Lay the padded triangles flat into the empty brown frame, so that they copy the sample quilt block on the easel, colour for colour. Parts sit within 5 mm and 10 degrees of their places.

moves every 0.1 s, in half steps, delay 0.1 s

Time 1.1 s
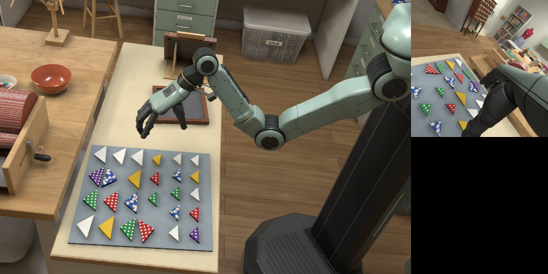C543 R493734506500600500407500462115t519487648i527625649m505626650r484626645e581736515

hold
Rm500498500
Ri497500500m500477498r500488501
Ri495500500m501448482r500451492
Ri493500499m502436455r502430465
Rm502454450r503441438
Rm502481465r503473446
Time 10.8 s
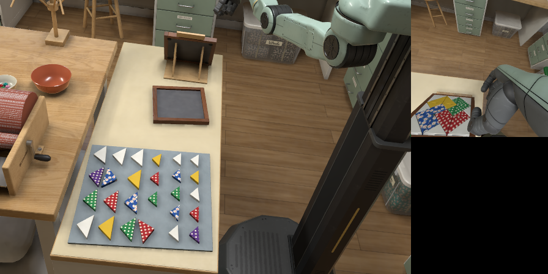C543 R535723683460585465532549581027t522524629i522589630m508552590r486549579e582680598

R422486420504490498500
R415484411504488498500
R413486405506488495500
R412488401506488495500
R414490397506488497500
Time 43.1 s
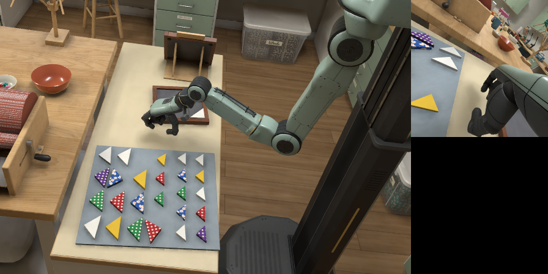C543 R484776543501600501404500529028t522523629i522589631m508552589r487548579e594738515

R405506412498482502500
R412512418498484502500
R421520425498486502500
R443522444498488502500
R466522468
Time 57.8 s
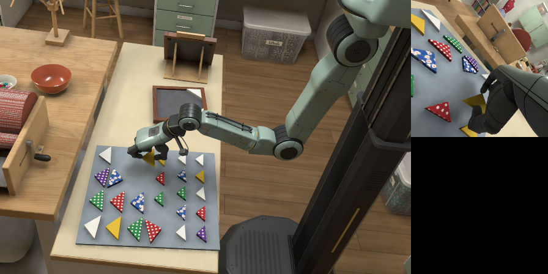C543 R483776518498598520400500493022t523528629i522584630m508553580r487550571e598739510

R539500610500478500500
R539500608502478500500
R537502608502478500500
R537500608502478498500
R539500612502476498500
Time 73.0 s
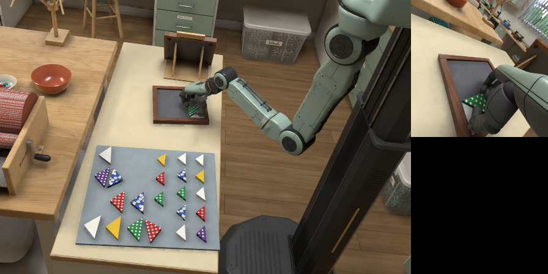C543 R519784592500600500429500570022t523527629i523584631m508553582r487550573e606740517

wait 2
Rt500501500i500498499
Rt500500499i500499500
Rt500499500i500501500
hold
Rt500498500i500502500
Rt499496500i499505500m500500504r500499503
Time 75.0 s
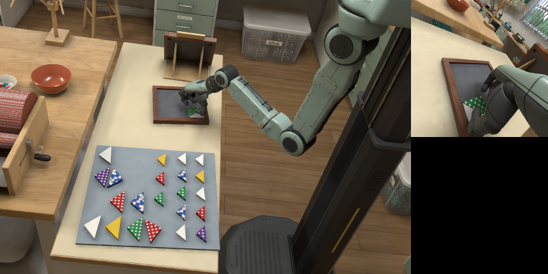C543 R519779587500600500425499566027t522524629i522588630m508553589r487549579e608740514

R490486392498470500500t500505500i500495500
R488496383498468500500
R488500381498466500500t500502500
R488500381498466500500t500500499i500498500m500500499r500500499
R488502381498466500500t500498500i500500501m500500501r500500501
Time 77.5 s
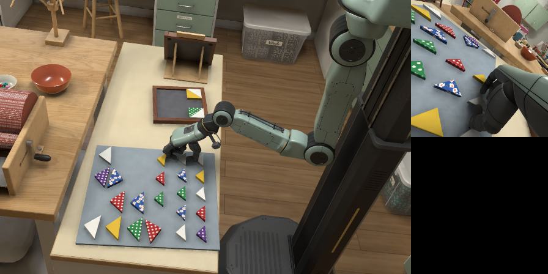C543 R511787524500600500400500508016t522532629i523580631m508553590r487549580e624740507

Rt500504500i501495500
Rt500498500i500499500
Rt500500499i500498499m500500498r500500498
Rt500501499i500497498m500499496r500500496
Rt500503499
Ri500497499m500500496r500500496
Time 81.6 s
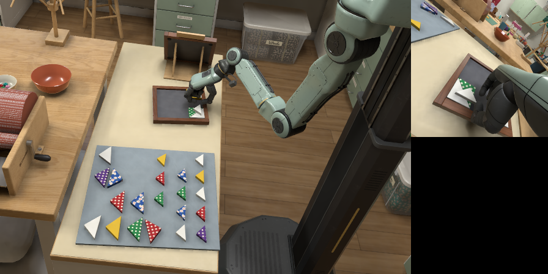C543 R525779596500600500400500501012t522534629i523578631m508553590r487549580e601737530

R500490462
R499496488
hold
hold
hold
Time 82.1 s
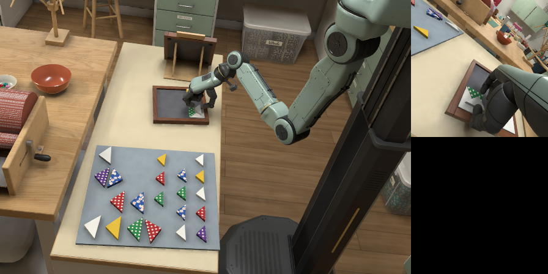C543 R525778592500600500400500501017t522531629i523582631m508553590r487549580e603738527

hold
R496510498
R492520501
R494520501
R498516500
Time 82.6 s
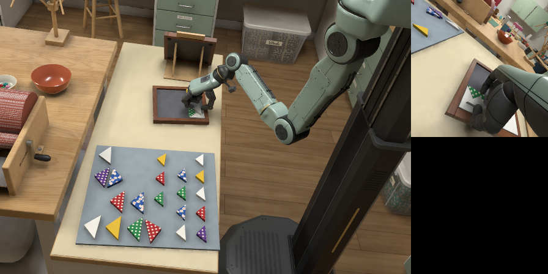C543 R524781592500600500400500501017t522531629i523582631m508553590r487549580e603738527

hold
hold
R500500500t500502500i500498500
Rt500505500i501495500
hold
Ri501495500
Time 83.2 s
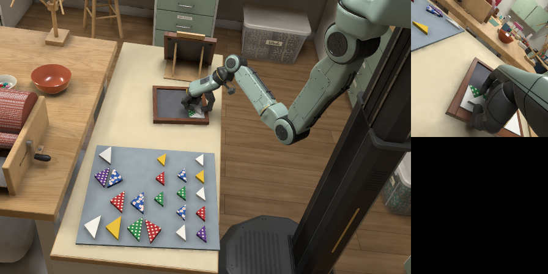C543 R524782591500600500400500501013t522534629i523579631m508553590r487549580e603738527

Rt500499499i500499499m500500499
Rt500501498i500497498m500500497r500500497
Rm500499496r500500496
Rt500503499i500497499m500500496
Rt500501500i500497500m500500496r500500497
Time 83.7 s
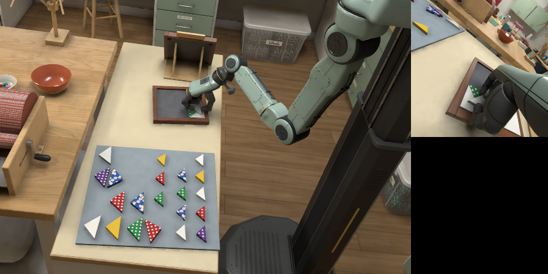C543 R524782591500600500400500501012t522534628i523578630m508552586r487549576e603738527

Rm500500497r500501497
Rm500500498
R500500500
R500498500
R500492500
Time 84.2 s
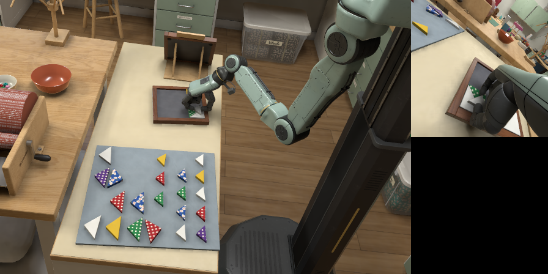C543 R524782591500600500400500501012t522534629i523578631m508552583r487550573e603738527

R500484502
R501480508
R504484532
R506492554
R507502558
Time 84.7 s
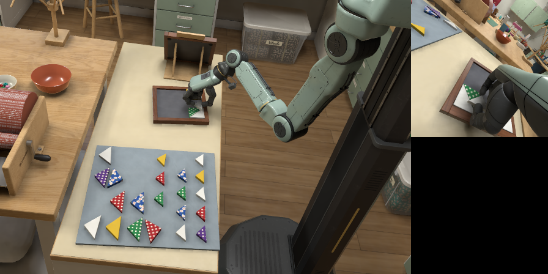C543 R525778598500600500400500501012t522534629i523578631m508553583r487550573e601737532

R506510550
R503510528
R501504508502500500500
hold
hold
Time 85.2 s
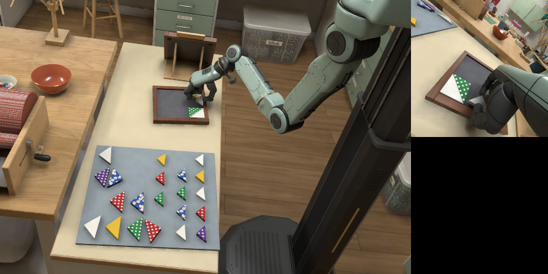C543 R525780605500600500400500501012t522534629i523578631m508553583r487550573e599735536

hold
R500506500500496500500
R500510500500494500500
R500510500
R500510500
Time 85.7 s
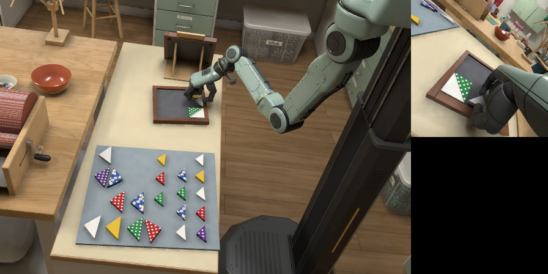C543 R525782605500600500400500498012t522534629i523578631m508553583r487550573e599735537

R500510500
R500510500
R502510500
R502510500
hold
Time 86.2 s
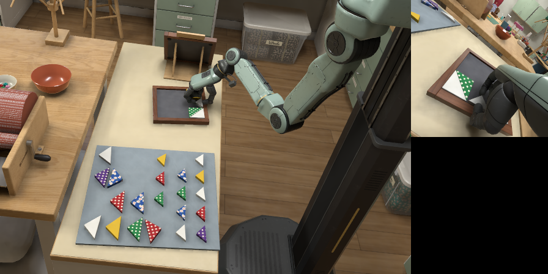C543 R526785605500600500400500498012t522534629i523578631m508553583r487550573e599735537

hold
R502500502
hold
R500500500
hold
Ri500498499
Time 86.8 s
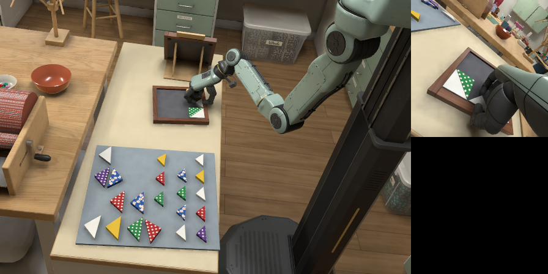C543 R526785605500600500400500498012t522534629i523578631m508553583r487550573e599735537

Ri500499500
Rt500499500i500501500
hold
Rt500498500i500501500
Rt500496500i499505500m500500503r500499503
Rt500497500m500500505r500499504
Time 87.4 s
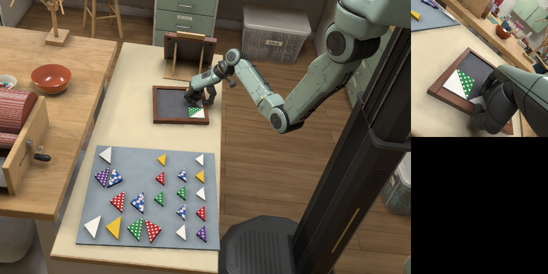C543 R526785605500600500400500498015t522532629i523579631m508552583r487550574e599735537

Rt500499500i500503499m500500505r500499505
Rm500500503
Rm500500502r500500502
hold
hold
R500494500
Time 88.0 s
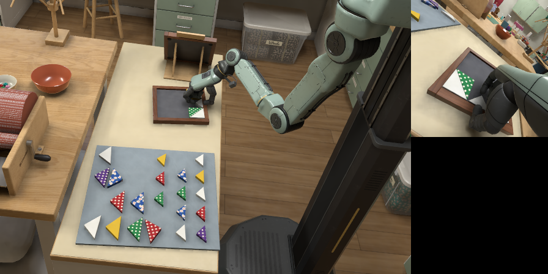C543 R526785605500600500400500498018t522530629i523583630m508552589r487548579e599735537

R500486500
R500476498
R495468494t500498500i499502500
R482468482t500495500i499505500
R466472466t500494500i499505500
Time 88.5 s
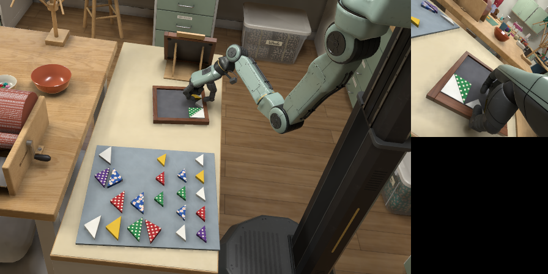C543 R524778603500600500400500498021t522528629i522585630m508552589r487548579e598735536

R445484444
R427494424
R417500413i500501500
R413500411
R413500411
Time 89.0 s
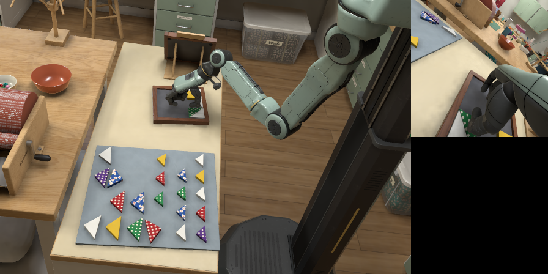C543 R504776583501600500400501498027t522524629i522588630m508552589r487548579e594736529

R413498411
R413498411
R413500411
R413500409500502502500
R413500409
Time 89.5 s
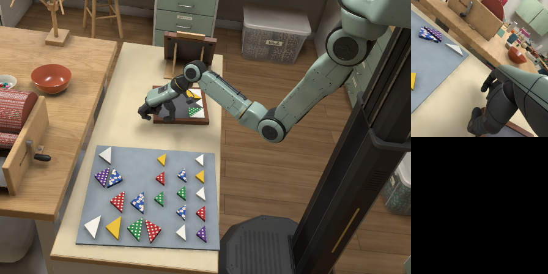C543 R480776558501600500400501499027t522524629i522589630m508552589r487548579e585735524

R411498412
R413500411
R413502411
R413504411
R418512417
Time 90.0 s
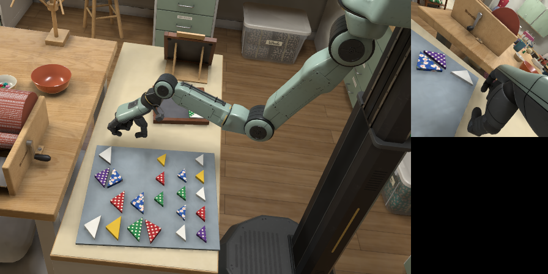C543 R456777533501600500400501499027t522524629i522589630m508552589r487548579e569729519

R427520426
R448522448
R468522469
R486516487
hold
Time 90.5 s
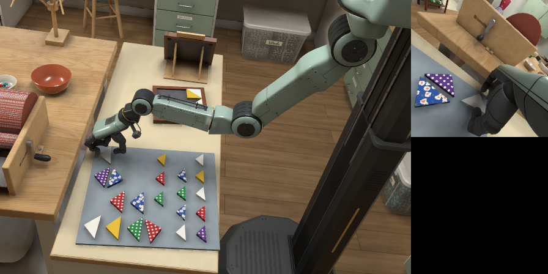C543 R444782519501600500400501499027t522524629i522589630m508552589r487548579e559724515

R500502502
R500502502
hold
hold
R492510503
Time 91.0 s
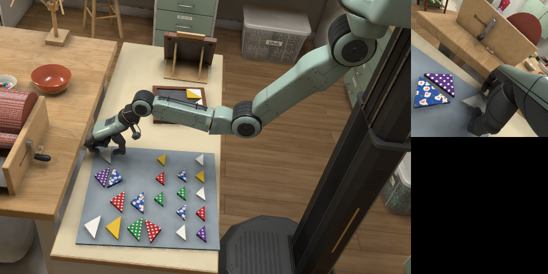C543 R443783520500600500400500499027t522524629i522589630m508552589r487548579e559724515

R488520501500502500500
R490520501
R498516500
R500508500
hold
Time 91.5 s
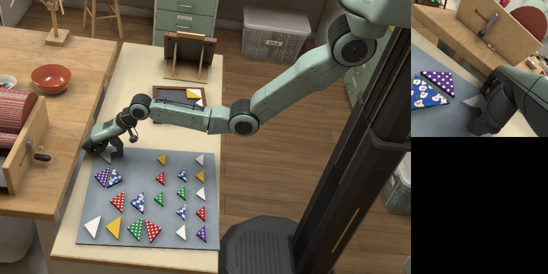C543 R442787520500600500400500500027t522524629i522589630m508552589r487548579e557722515

hold
Rt500502500i500498500
Rt500505500i500495500
Rt500505500
Rt500504500i501495500
Rt500500499i500499499
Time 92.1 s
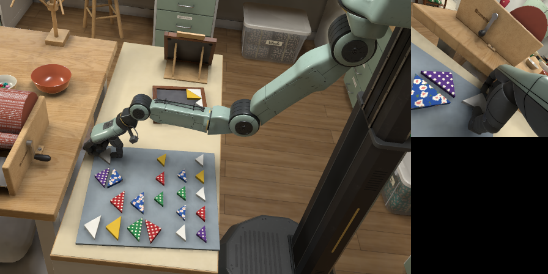C543 R442787520500600500400500500022t522527629i522585631m508552589r487548579e557722515

Rt500501499i500497499m500500497r500500497
Rm500500496r500500496
Rt501503499
Ri500497499m500500496r500500497
Rt500503499m500500496r500500497
Ri501496499m500500496r500501497
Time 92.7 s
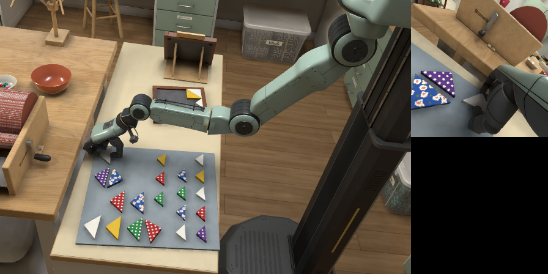C543 R442787520500600500400500500022t523527629i522585630m508553583r487549574e557722515

hold
R500494500
R500486500
R500472502m500501499r500501499
R500458504
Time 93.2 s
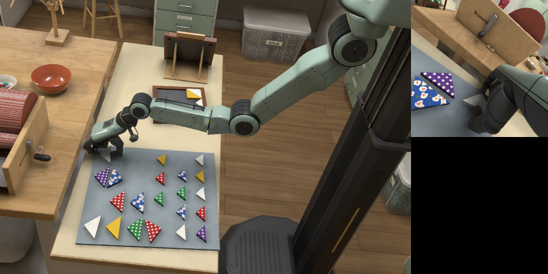C543 R442784520500600500400500500022t522527629i523584631m508553581r487550572e558723515

R508458515500504500500
R514466533500508500500
R525480560500512498500
R534492583500518498500
R542500600500522500500
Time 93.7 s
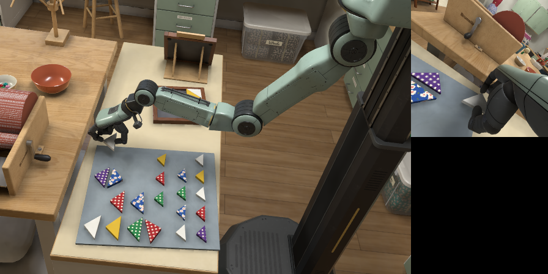C543 R447776533500600500400500510022t522528629i523584631m508553580r487550571e562725519

R547500607500524500500
R549500611500526500500
R549500613500526500500
R547500613500526498500
R547500611502526498500
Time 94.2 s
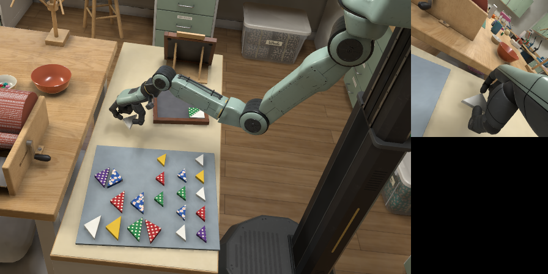C543 R460776564500600499406500533022t522528629i523584631m508553580r487550571e570728527

R547500611502526500500
R549500611502526500500
R549500611502526498500
R547500611502526498500
R547502611502524500500
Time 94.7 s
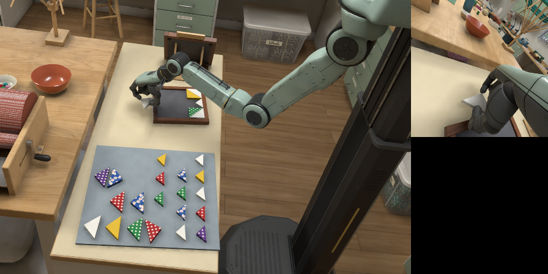C543 R474776595500600500417500556022t522528629i523584631m508553580r487550571e573728536

R547504607500524500500
R541506596502522500500
R533512581502518500500
R522516554502512500500
R511514529502508500500
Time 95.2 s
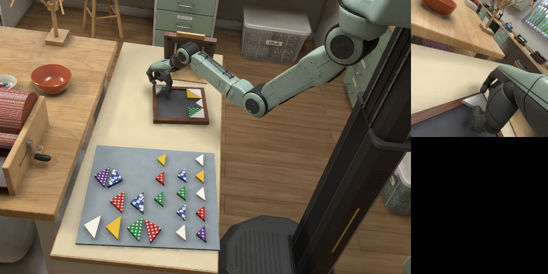C543 R484779619500600499429500570022t522528629i523584631m508553580r487550571e574724545

R505512509
hold
hold
hold
hold
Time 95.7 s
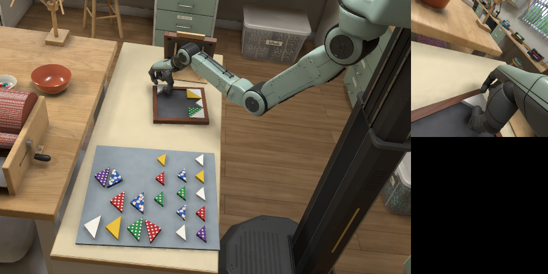C543 R484780621500600500430500571022t522528629i523584631m508553580r487550571e574724545

R502504500500498500500
R502508500500496500500
R502510500
R500510500
R500512500
R500510500
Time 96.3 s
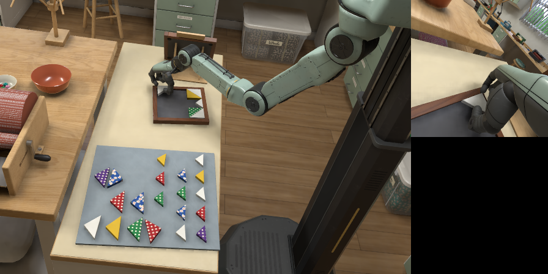C543 R485783621500600500429500570022t522528629i523584631m508553580r487550571e574724546

R498508500
R498508502
R498504502
R498500502
R498500500
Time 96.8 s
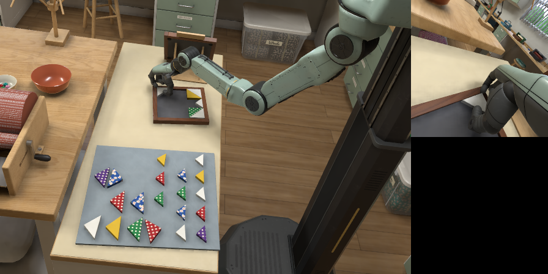C543 R484785621500600500429500570022t523528629i523584631m508553580r487550571e573724546

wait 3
Rt500501500i500498500
Rt500499500i500499500
Ri500501500
Rt500499500
Rt500499500i500502500
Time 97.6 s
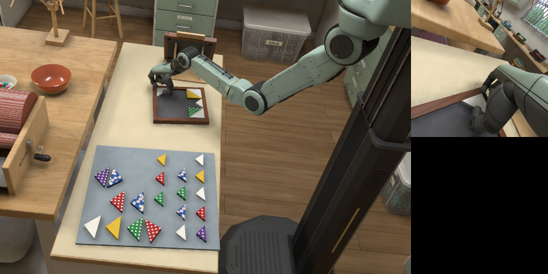C543 R484785621500600500429500570024t522526629i523585631m508553580r487550571e573724546

Rt500498500i500502500
Rt500497500i500505500
Ri500504500
hold
Ri499500500
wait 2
R500496500
R500488500
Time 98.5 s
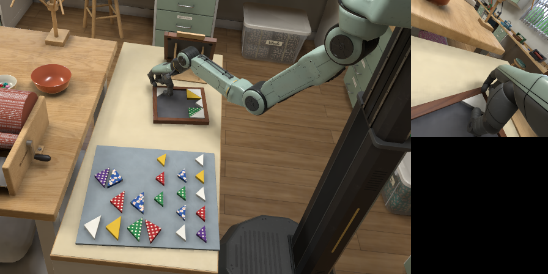C543 R484785621500600500429500570029t522523629i522589630m508553580r487550571e573724546

R500476498m500499503r500499503
R499468494m500499506r500498505
R495468474500498500500m500500507r500499506
R488472451500494500500m500500506r500499505
R483484419500492498500
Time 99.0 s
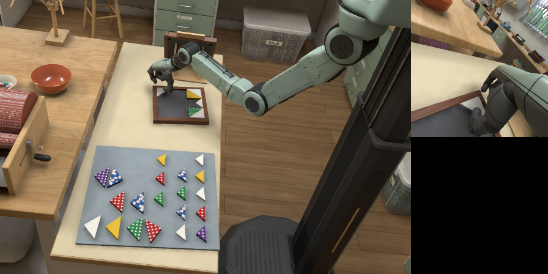C543 R483778617499600500428499569028t522523629i522589630m508553586r487549577e574726543

R475494392500490498500
R472500378500488500500m500500501r500500501
R471500372498486500500
R471502372498488498500
R471502372498488500500
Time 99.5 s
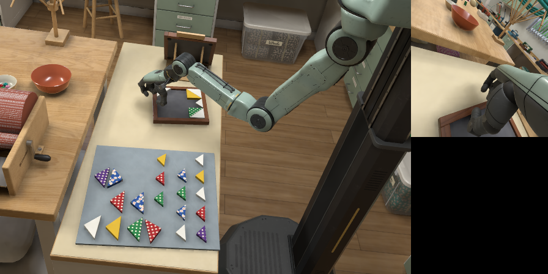C543 R477776586500600501421499561028t522523629i522589630m508552589r487548580e578732528

R471502372500486500500
R471502372500486500500
R471500374498488500500
R473500374498488498500
R471500372498486500500
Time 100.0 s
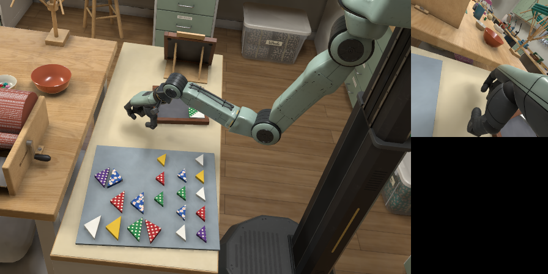C543 R469776550500600501414499551028t522523629i522589630m508552589r487548580e579734517

R469500375498486500500
R471500374498488500500
R471500372498488500500
R473500372498486500500
R471500374498486500500
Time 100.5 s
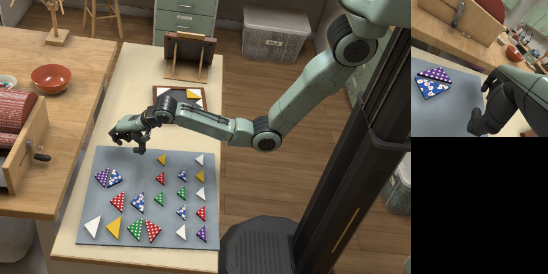C543 R461776515500600501408500540028t522523629i522589630m508552589r487548580e575732507

R471500374498488500500
R471500374498488500500
R471498372498486500500
R471498372500486500500
R471500374500488500500
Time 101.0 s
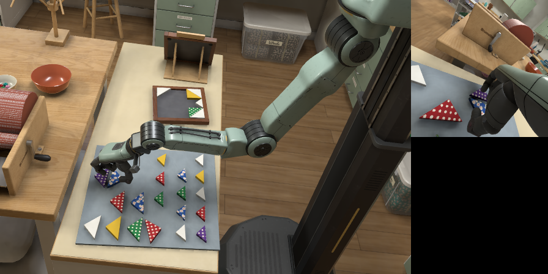C543 R453776479500600501404500529028t522523629i522589630m508552589r487548580e565726495

R472504376498488500500
R472512382498488502500
R476520394498488502500
R483522425498492500500
R491520457498496500500
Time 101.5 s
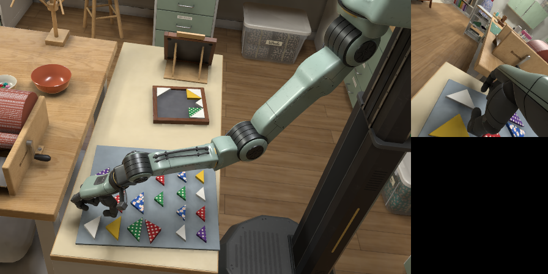C543 R446780447501600501402500518028t522523629i522589630m508552589r487548580e554715481

R496516482
R498508496
hold
hold
hold
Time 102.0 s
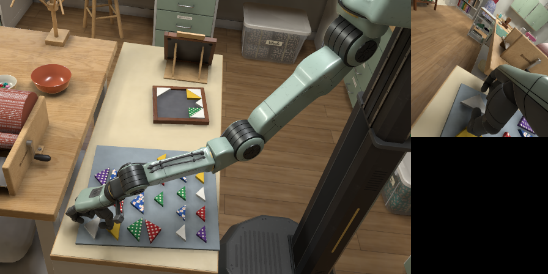C543 R445783443500600500401500517028t522523629i522589630m508552589r487548580e553714479

R494512503
R490522503500498500500
R492520503
R496516502
R500508500
